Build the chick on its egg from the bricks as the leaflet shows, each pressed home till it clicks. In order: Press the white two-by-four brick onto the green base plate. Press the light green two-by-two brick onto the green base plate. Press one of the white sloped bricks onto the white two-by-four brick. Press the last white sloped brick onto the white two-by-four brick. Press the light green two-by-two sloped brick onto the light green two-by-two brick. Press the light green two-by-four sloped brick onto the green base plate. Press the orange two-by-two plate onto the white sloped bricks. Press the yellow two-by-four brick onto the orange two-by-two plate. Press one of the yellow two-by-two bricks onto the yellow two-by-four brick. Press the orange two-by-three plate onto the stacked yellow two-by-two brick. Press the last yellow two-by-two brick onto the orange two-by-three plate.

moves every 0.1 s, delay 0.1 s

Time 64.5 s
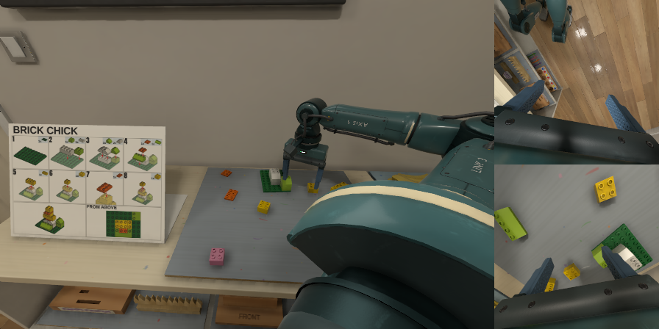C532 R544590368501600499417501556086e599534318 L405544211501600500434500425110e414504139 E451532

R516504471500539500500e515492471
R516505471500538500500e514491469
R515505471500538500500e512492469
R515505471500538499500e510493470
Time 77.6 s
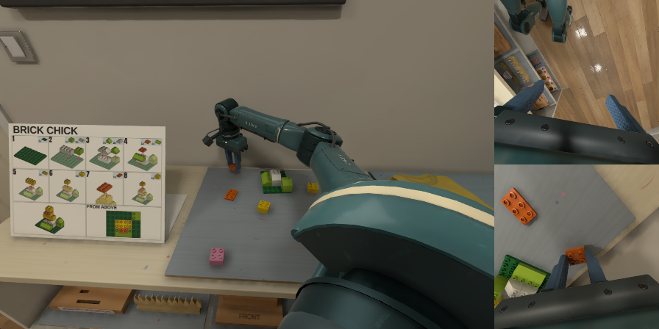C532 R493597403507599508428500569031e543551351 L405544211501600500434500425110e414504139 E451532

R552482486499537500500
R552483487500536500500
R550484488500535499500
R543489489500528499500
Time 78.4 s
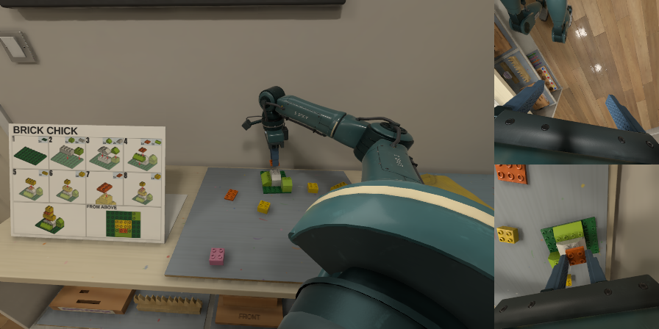C532 R527588395512599502497499600031e573545342 L405544211501600500434500425110e413504139 E451532

R500509499
R500504500
hold
hold
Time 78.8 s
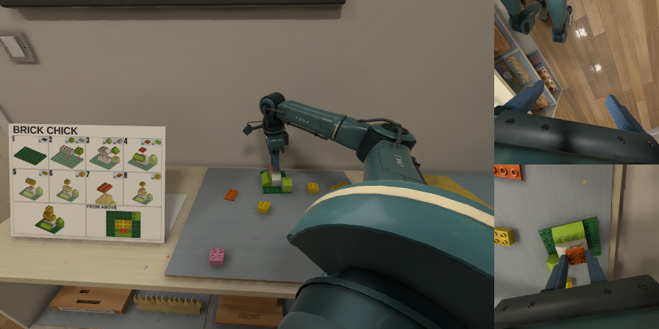C532 R527592395512599502497499600031e574546342 L405544211501600500434500425110e414504139 E451532

hold
R500500499
R500501497
R500502495
R501502495
R500503496
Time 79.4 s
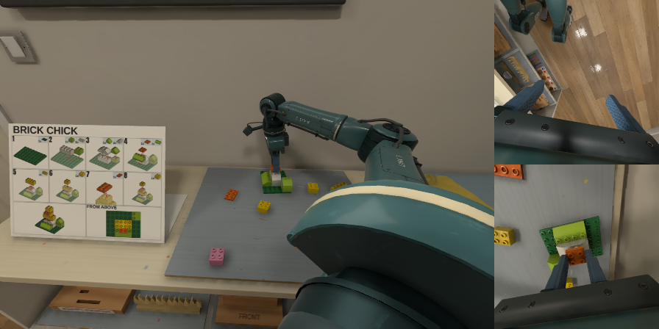C532 R527592394512599502497499600031e574545341 L405544211501600500434500425110e414504139 E451532

R500503498
R500503499
R501503500
R501503500
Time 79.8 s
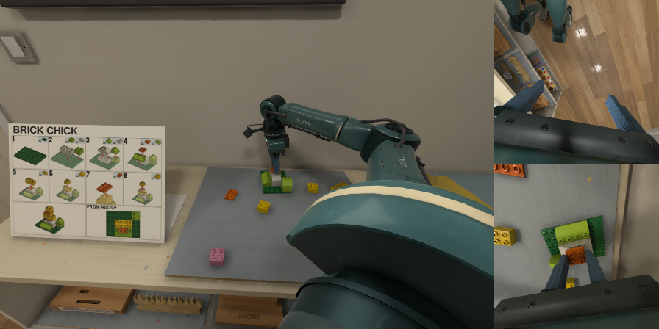C532 R528593392512599502497499600031e575545341 L405544211501600500434500425110e414504139 E451532

R500503500500500501500
R500504500500500502500
R500505500
R500507500
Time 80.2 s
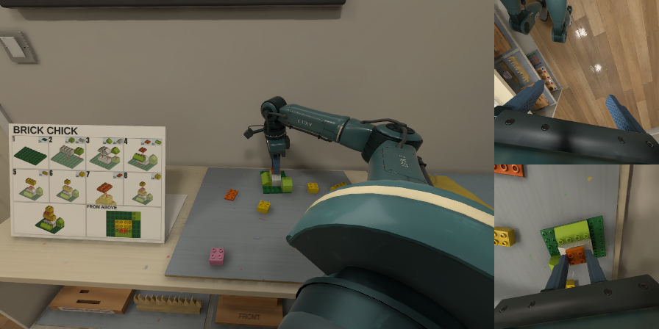C532 R528594393510599502497498600031e576545340 L405544211501600500434500425110e414504139 E451532

R500509500499500500500
R500510500
R500509500
R500511500
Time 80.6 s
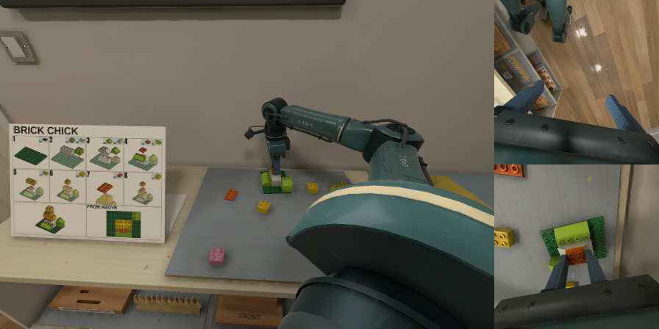C532 R528595393510600502497499600031e576545340 L405544211501600500434500425110e414505139 E451532

R500513500
R500514500
R500514500
hold
R500502501
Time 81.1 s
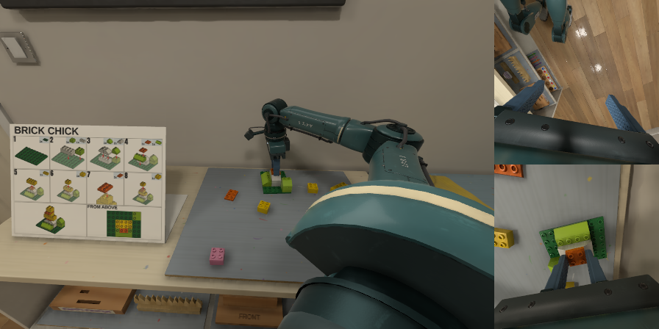C532 R528596393509600502497498600031e576545341 L405544211501600500434500425110e414505139 E451532

hold
hold
hold
R500502500500500500500
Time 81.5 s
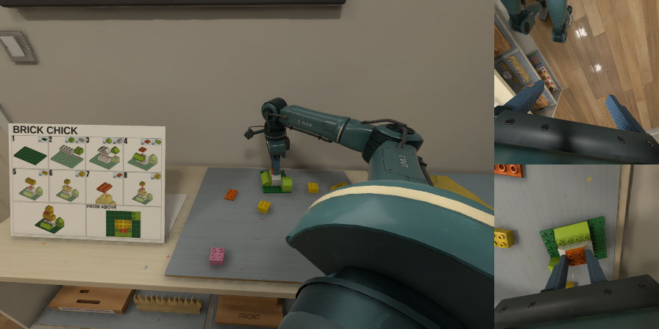C532 R528595393510600501497499600031e576545340 L405544211501600500434500425110e414504139 E451532

hold
R500501499500500500515
R500501499500500499514
hold
R500500500500500500500
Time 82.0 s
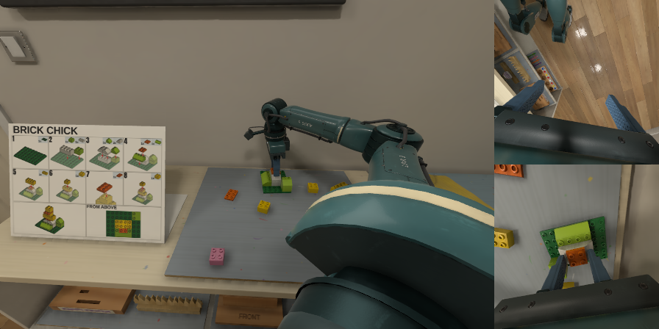C532 R528596393510599501497499600043e576545340 L405544211501600500434500425110e414504139 E451532

hold
hold
hold
hold
R500492500
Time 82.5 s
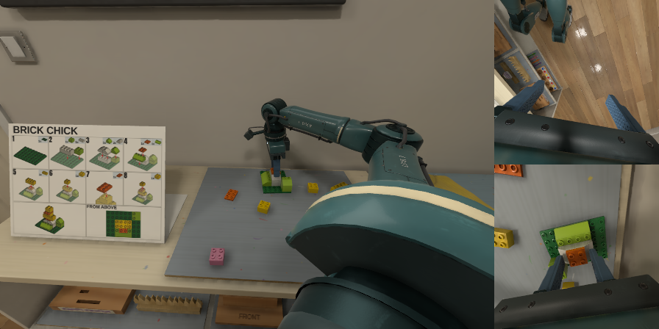C532 R528596393510599501497499600045e576545340 L405544211501600500434500425110e414504139 E451532

R501485500500500500540
R506481499500502500540
R515482496500506500536
R530489492501516502500
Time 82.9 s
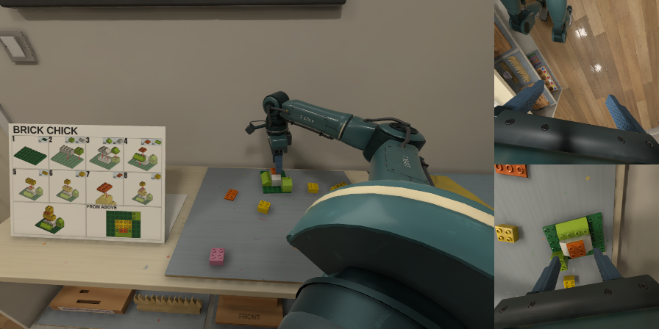C532 R530590392510599501499499600063e576545340 L405544211501600500434500425110e414504139 E451532

R545499489502527503500
R557507487502535503500
R563509485501539504500
R565509484501540504500e533481460
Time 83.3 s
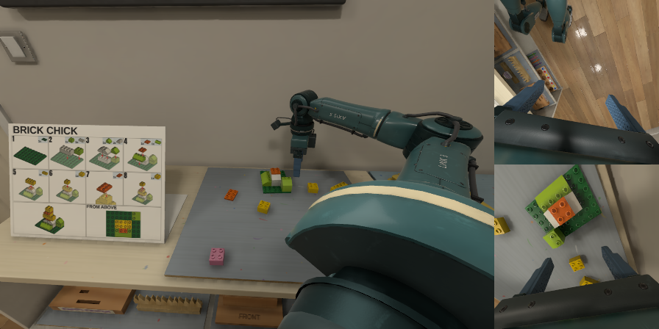C532 R549590387506600501539497592086e589539330 L405544211501600500434500425110e414504139 E451532

R564509485501540504500
R558510486500535503500
R550510488500529502500
R535513492500517501500
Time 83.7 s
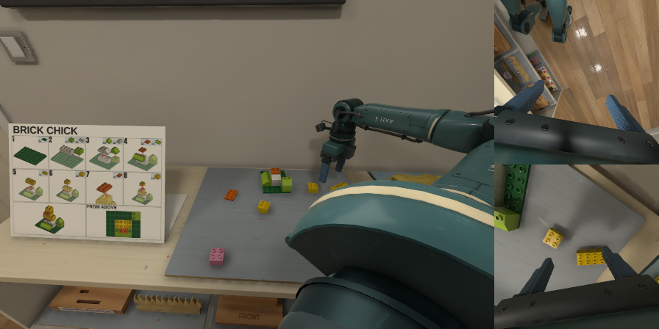C532 R575593381501600500581499559086e601531314 L405544211501600500434500425110e413504139 E451532

R521516495
R509514498
R503509500
R500505500
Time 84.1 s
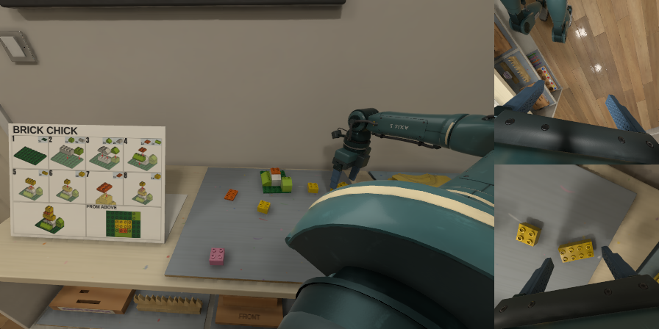C532 R583599379500600500586500551086e603529309 L405544211501600500434500425110e414504139 E451532

R499502500500500500500
Re501504500
hold
R500500500
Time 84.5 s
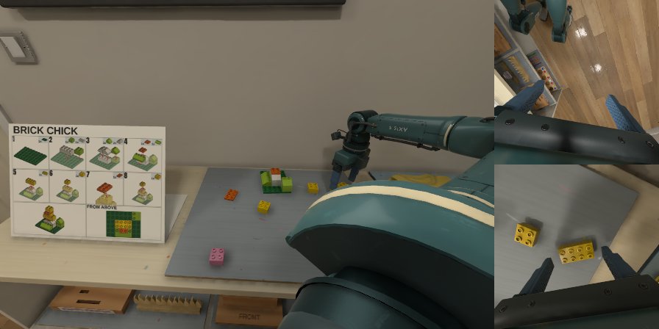C532 R583600379500600500586500550086e604530309 L405544211501600500434500425110e414505139 E451532

hold
R500502500
R500505501
R500508501
R500509500500500500460
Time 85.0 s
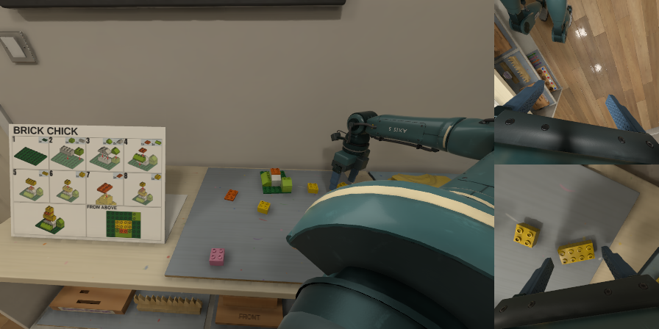C532 R583601379500600500586500551086e604531309 L405544211501600500434500425110e413505139 E451532

R500508500500500500460
R500507500500500500460
R500504500500500500460
R500502500500500500460
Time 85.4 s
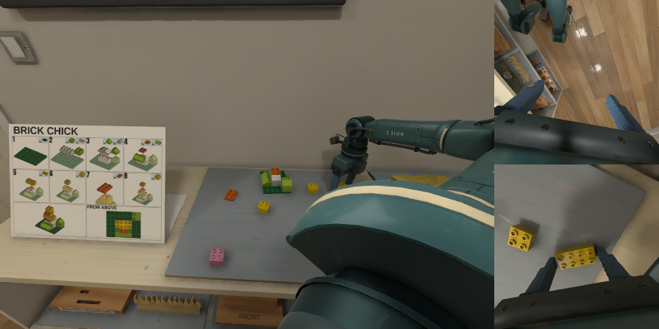C532 R583604379500600500586500551068e603531310 L405544211501600500434500425110e413505139 E451532

R500500500500500500490
R500500500500500500490
R500500500500500500490
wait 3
R500495500
R499488500
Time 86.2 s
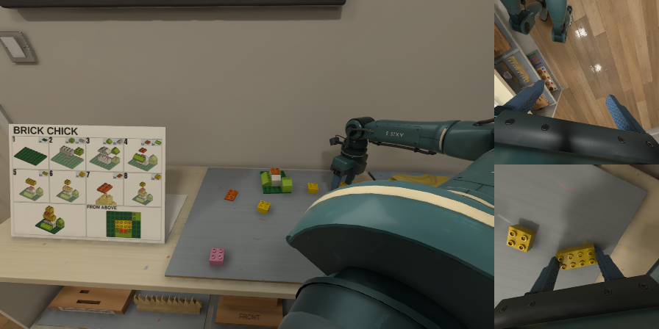C532 R583605379500600500586500551062e603531310 L405544211501600500434500425110e413505139 E451532

R494481501500498500500
R486478503500495500500
R471479507500485500500
R458482510500475500500
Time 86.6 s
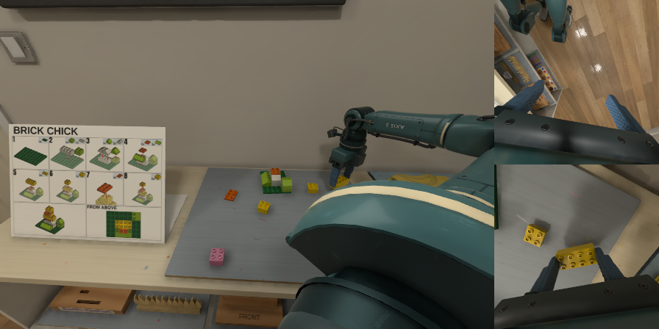C532 R579597380500600500583500555062e603530310 L405544211501600500434500425110e413505139 E451532

R448484513500468500500e485512527
R444484513500466500500e481516531
R443483514500465500500
R443483514500464500500
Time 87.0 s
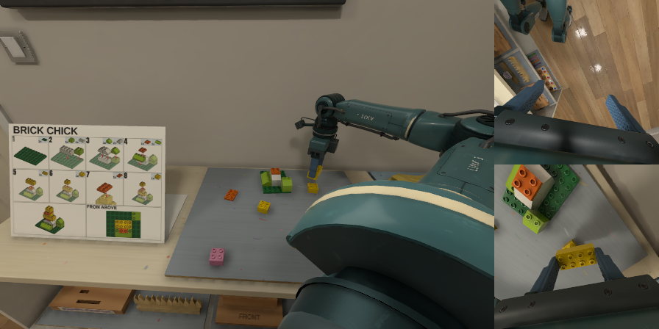C532 R557589386500600500550500587062e597535320 L405544211501600500434500425110e413505139 E451532

R445484513500466500500
R448486512500469500500
R456492510500477500500
R467501508500487500500
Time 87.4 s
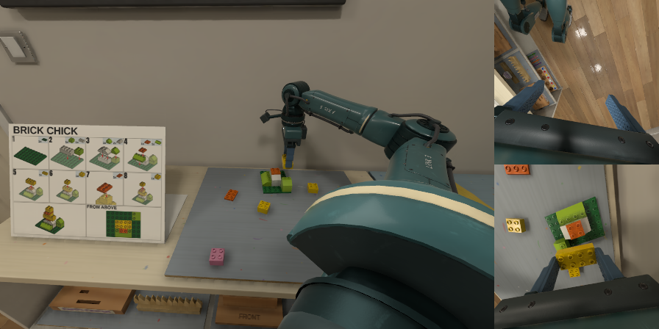C532 R534583391501600500504500600062e584541335 L405544211501600500434500425110e414505139 E451532

R482510505
R493515502
R499514500
R500509500
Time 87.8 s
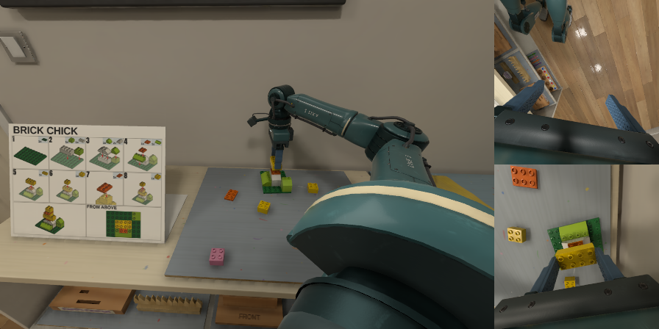C532 R527587393501600500497500600062e577544339 L405544211501600500434500425110e413505139 E451532

hold
R501501500
hold
hold
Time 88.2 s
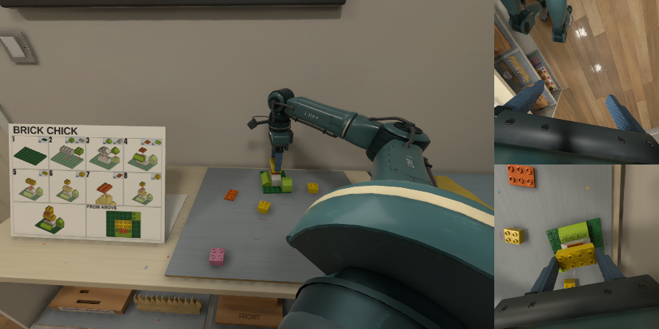C532 R527589393501600500498500600062e578544339 L405544211501600500434500425110e414505139 E451532

hold
R500502500500499500500
R501505499
R501505499
R501504500
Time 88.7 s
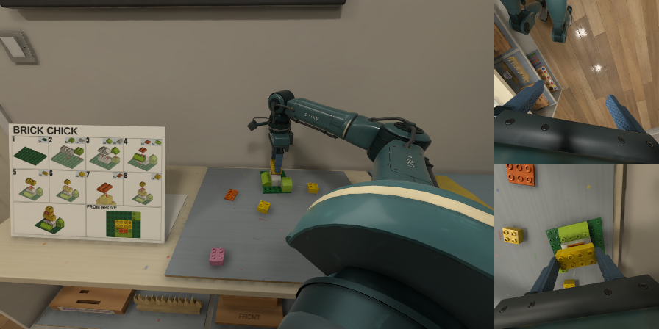C532 R528590392501600500497500600062e578544339 L405544211501600500434500425110e414505139 E451532

R500503500
R500503500
R500503500500500501500
R500505500
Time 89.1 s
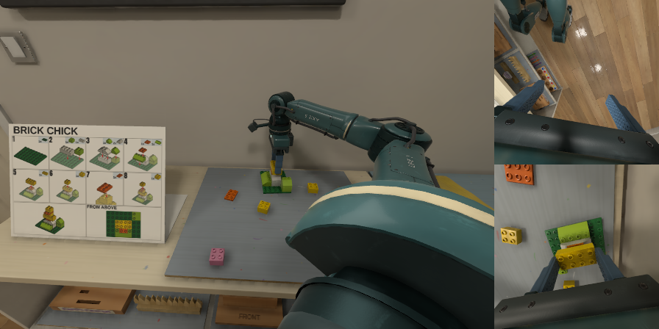C532 R528591393501600500497500600062e578544339 L405544211501600500434500425110e413505139 E451532

R500507500500500501500
R500509500
R500511500
R500513500
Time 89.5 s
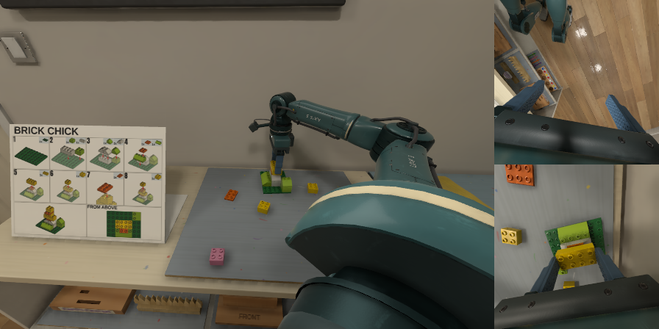C532 R528591393499600501497499600062e579544339 L405544211501600500434500425110e413505139 E451532

R500515500
R500517500
R500501501
hold
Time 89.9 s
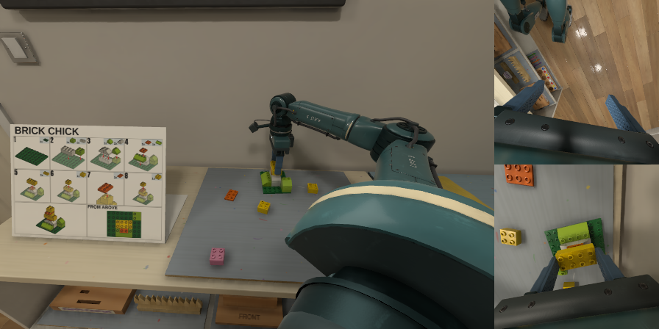C532 R528591393499600501497499600063e579544339 L405544211501600500434500425110e413505139 E451532

R500501501500500500500
hold
L500500500
hold
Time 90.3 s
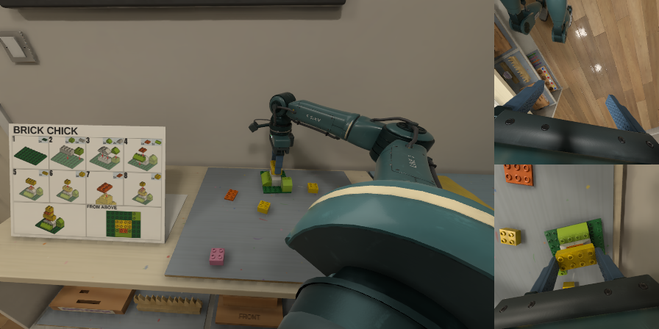C532 R528591393499600501497499600062e579544338 L405544211501600500434500425110e414505139 E451532

R500501499
R500502499
R500504499
R500505499499500500500
R500507499
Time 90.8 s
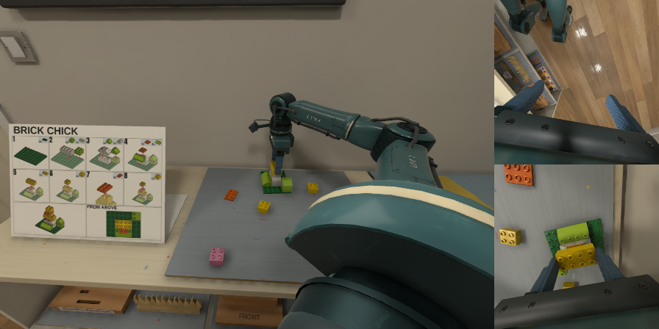C532 R528592393499600501497499600062e579544338 L405544211501600500434500425110e414505139 E451532

R500509500
R500510500
R500510499
R500511499
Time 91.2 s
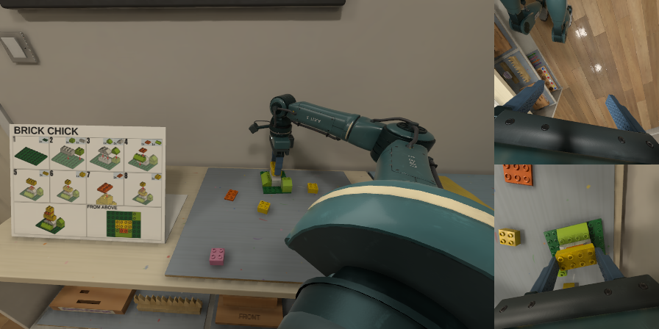C532 R528592393499600501497499600062e579544339 L405544211501600500434500425110e413505139 E451532

R501513499
R501515499
R500517500
R500518500
